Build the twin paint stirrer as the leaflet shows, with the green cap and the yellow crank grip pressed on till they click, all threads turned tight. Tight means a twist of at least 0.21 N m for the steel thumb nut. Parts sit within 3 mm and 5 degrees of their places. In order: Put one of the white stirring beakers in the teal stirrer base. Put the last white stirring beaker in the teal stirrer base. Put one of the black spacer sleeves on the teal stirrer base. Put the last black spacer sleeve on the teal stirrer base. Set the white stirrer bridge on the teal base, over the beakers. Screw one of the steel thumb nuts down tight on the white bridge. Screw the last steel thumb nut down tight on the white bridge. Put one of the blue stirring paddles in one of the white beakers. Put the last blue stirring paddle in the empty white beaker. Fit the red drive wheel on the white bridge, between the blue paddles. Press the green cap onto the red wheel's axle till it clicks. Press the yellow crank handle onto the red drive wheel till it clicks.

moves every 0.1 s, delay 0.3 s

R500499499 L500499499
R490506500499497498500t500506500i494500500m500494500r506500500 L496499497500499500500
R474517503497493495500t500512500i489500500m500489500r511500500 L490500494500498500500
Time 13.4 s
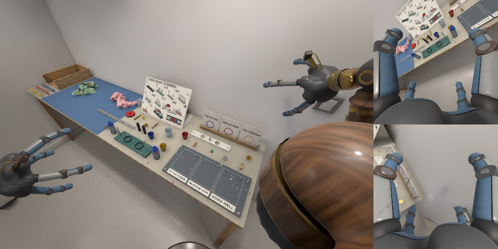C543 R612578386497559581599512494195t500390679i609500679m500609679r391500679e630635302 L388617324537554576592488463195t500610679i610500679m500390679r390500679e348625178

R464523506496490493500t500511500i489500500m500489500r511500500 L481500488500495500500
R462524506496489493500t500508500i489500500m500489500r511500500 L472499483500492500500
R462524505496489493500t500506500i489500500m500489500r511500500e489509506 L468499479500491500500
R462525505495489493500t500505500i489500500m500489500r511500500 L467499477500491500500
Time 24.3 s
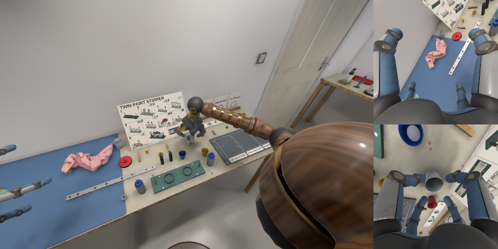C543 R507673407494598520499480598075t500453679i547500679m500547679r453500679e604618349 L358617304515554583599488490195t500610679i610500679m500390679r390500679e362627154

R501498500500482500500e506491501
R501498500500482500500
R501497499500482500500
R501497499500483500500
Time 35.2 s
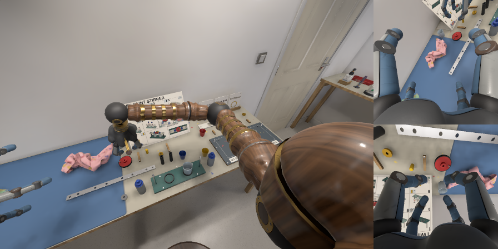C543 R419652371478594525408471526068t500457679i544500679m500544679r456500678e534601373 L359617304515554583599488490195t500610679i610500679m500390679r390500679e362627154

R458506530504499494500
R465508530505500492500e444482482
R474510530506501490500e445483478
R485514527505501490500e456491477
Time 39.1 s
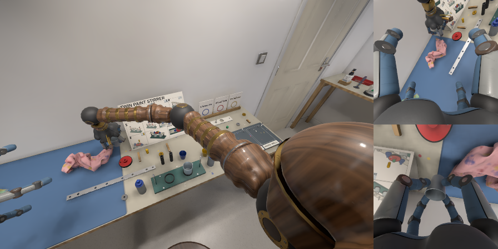C543 R390670395492595531404484523046t500469678i533500678m500534678r465500678e498597362 L359617304515553583599488490195t500610679i610500679m500390679r390500679e363627154

R535475466496500507500e542507510
R538480466497501504500e536506507
R540484466e531504505
R542487467498501500500e529503504
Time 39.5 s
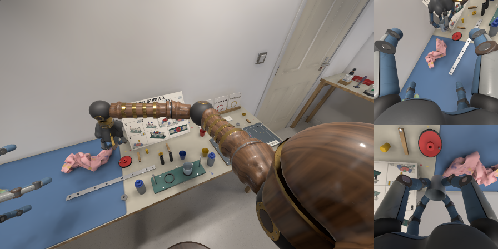C543 R400655380476594526408470524046t500469678i533500678m500534678r465500678e518599370 L359617304515553583599488490195t500610679i610500679m500390679r390500679e362627154

R543489468t500506498i491499497r509501497
R545491469499502499500
R546492470499502499500
R547495471e530506499
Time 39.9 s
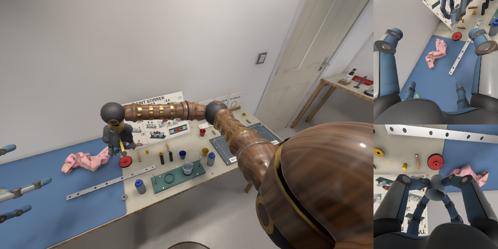C543 R417648366473593524409467526046t500469678i533500678m500534678r465500678e534601373 L359617304515553583599488490195t500610679i610500679m500390679r390500679e362627154

R547497472499501499500e532505499
R548498473498502499500e532507497
R549500475499502499500e534494499
R550502477501503495500e527464508
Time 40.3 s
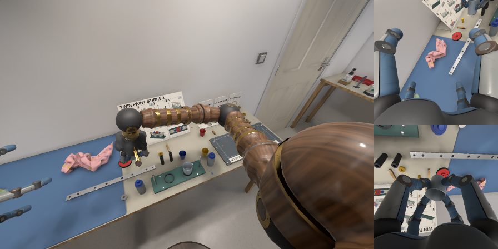C543 R436645353473593525410467528046t500468679i533500679m500534678r465500678e548604373 L359617304515553583599488490195t500610679i610500679m500390679r390500679e362627154

R550504480502503489500e512453511
R548507485503504485500e500467508
R543512492503505483500e492469507
R533522500503504485500e489464507
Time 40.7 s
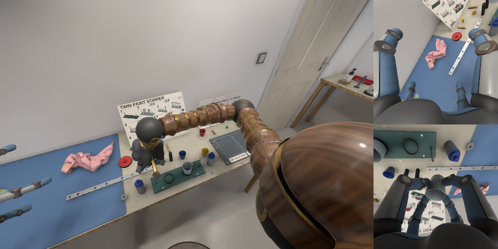C543 R457645343478594527410470531046t500468679i533500679m500534678r465500678e562599373 L358617304515553583599488490195t500610679i610500679m500390679r390500679e362627154

R523532506503502489500e489467505
R513541505501501493500e491490502
R505544502e495513499
R502539500e498519498
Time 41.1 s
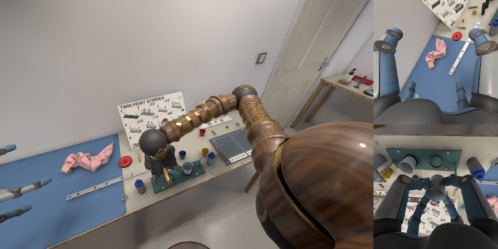C543 R474653341499595532407487535046t500468679i533500679m500534678r465500678e561583377 L358617305515554583599488490195t500610679i610500679m500390679r390500679e362627155

R501529499
R501515499
hold
hold
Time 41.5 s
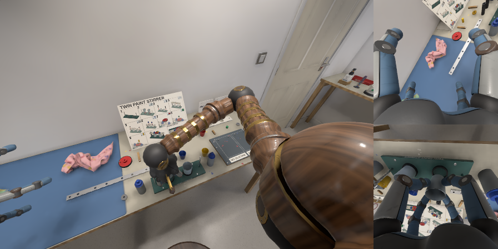C543 R476671342504594533407492535046t500468679i533500679m500534678r465500678e558585377 L359617304515554583599488490195t500610679i610500679m500390679r390500679e362627154

hold
hold
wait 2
R501504500499500501500
R502508500
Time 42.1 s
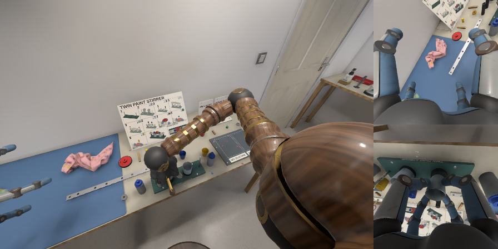C543 R476673342504594533407491535046t500468679i533500679m500534678r465500678e558587376 L359617304515554583599488490195t500610679i610500679m500390679r390500679e362627154

R502508500499500501500
R501506500
R501505499
R501505499
hold
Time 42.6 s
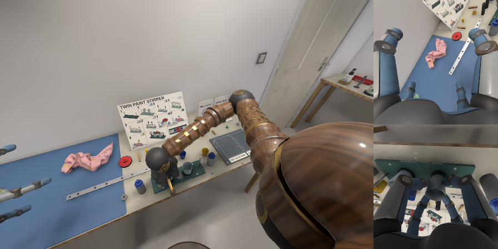C543 R476676342503595531407491535046t500468679i533500679m500534678r465500678e560589376 L359617304515554583599488490195t500610679i610500679m500390679r390500679e362627154

Ri490499496m499491497r507500498
hold
hold
R501502501t500503499i495500498m500495499r504500499
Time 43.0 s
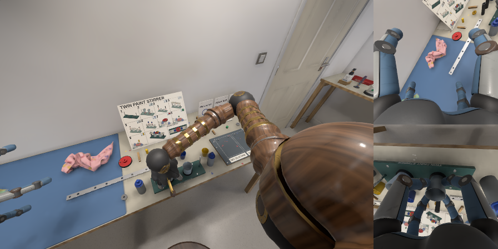C543 R476678342502595531407491535046t500468679i533500679m500534678r466500678e560590376 L358617304515554583599488490195t500610679i610500679m500390679r390500679e362627155

Rt500501500i501500500m501500500r500500499
Rt500499500m500501500r499500500
Rt500498500i502500500m500502500r498500500
Rt500498500i502500500m499502500r497500500
Rt500497500i502500500m500503500r496500500
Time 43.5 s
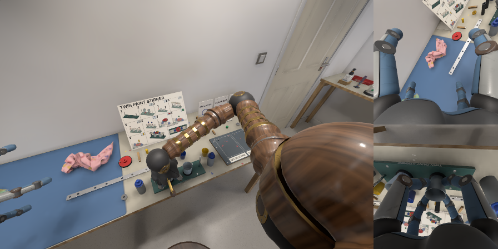C543 R476678342502595531407491535047t500468679i534500679m501535678r466500678e560590376 L358617305515554583599488490195t500610679i610500679m500390679r390500679e362627155

Rt500491500i508500500m500509500r491500500
Rt500489500i509500500m500509500r491500501
Rr494500501
hold
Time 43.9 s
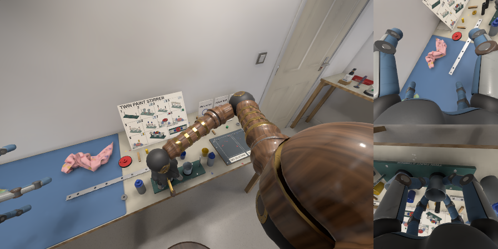C543 R476679342502595531407491535053t500464679i537500679m500537678r462500678e560591376 L359617304515554583599488490195t500610679i610500679m500390679r390500679e362627154

hold
R502486499t500506500i494500500m500495500r505500500
R501472500500500501500t500512500i488500500m500490500r510500500
R499465504498500504500t500512500i488500500m500489500r512500500e514481501
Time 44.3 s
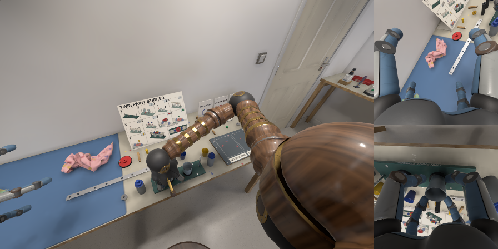C543 R476679342502595531407491535071t500454679i545500679m500545678r455500679e560591376 L359617304515554583599488490195t500610679i610500679m500390679r390500679e362627154

R497466511495499506500t500506500i494500500m500490500r510500500e527480499
R491474525492499507500t500505500i495500500m500495500r505500500e533485496
R485483537491500506500t500501500i498500500m499500500r501500500e527493495
R482492544491500504500t500505498i493500498m500496498r505500498e517497497
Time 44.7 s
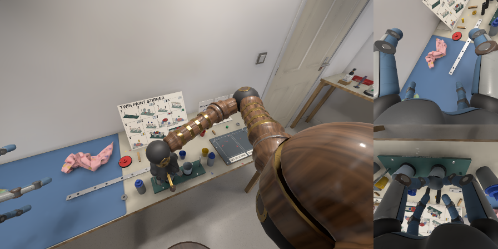C543 R476667343499596529407488535051t500466679i535500679m500536679r465500679e563585376 L359617304515553583599488490195t500610679i610500679m500390679r390500679e362627154

R481499544491500501500t500501500i498500500m500498500r501500500e503499500
R484505536489500497500t500503499i496500498m500496499r504500498
R488507525488500494500t500504498i494500497m500494498r507500497
R494512513491500495500t500499501i501500501m500500501r499500501
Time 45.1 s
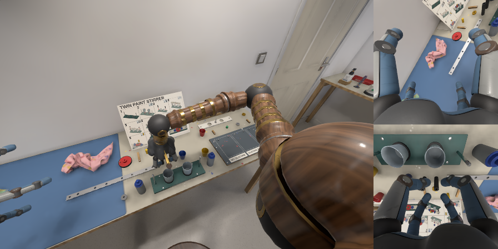C543 R468661359492598516408487536042t500470678i530500678m500532678r469500678e573580375 L358617304515554583599488490195t500610679i610500679m500390679r390500679e362627154

R499514504496500498500i503500502
R502509500
R502502500500500500500t500499500
hold
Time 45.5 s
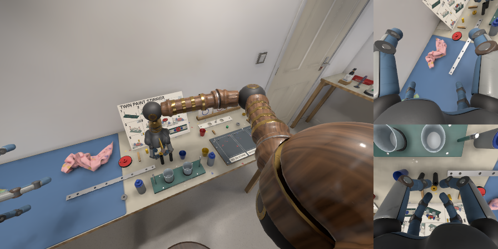C543 R464664368499600501407499537036t500472677i526500677m500528677r473500677e568582375 L359617304515554583599488490195t500610679i610500679m500390679r390500679e362627154

hold
hold
hold
hold
hold
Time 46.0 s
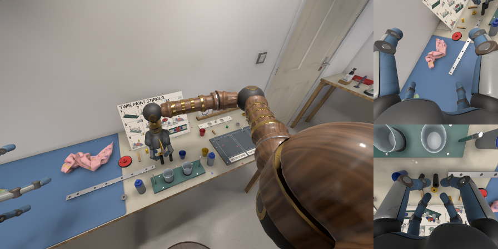C543 R464667368500600500407500537041t500469679i530500679m500530679r469500679e567584375 L358617304515554583599488490195t500610679i610500679m500390679r390500679e362627154

hold
R502500500
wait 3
R501507500t500505500i495500500m500495500r505500500
R501515500
R501518500t500505500i494500500m500495500r506500500e497508499
R501517500t500505500i494500500m500494500r506500500e497507499
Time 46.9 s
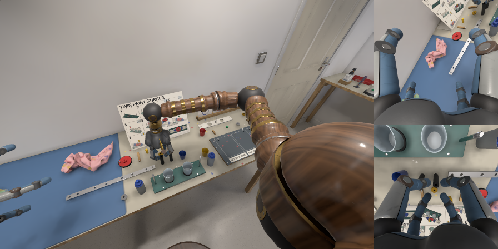C543 R464667368500600500407500537041t500470679i530500679m500530679r469500679e568584375 L359617304515554583599488490195t500610679i610500679m500390679r390500679e362627154

R501514499t500505500i494500500m500495500r506500500e498507499
R502510499t500505500i494500500m500494500r506500500
R502505499t500505500i494500500m500494500r506500500
R501503499t500505500i494500499m500494499r506500499
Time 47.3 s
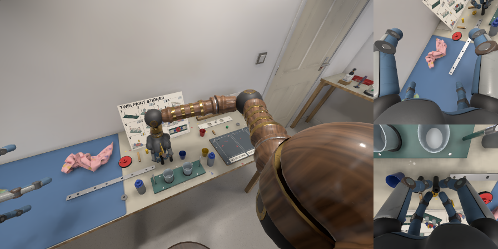C543 R464676368500600500407500537028t500477679i523500679m500524679r476500679e567588375 L359617304515554583599488490195t500610679i610500679m500390679r390500679e362627154

Rt500505500i493500499m500494499r507500499
R501500500t500502499i495500498m500496498r504500498
Rt500505496i490500494m500490494r510500494
Rt500509494i485500491m500485491r515500491
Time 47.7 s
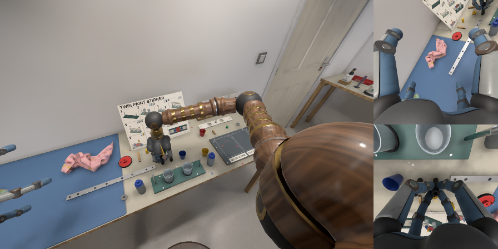C543 R464678368500600500407500537017t500482679i518500680m500518680r482500680e567590375 L359617304515554583599488490195t500610679i610500679m500390679r390500679e362627154

Rt500510494i484501490m500484491r516501490
Rm500486492r516501491
Ri485501491
hold
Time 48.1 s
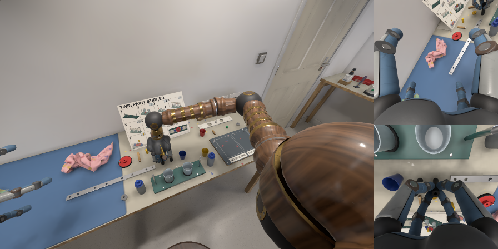C543 R464678368500600500407500537015t500483678i517499679m500517679r483499679e567590375 L358617304515554583599488490195t500610679i610500679m500390679r390500679e362627154

hold
R501486500
R501471499501500500500
R502458497503500502500e505477503
R501452493504500505500e510473502
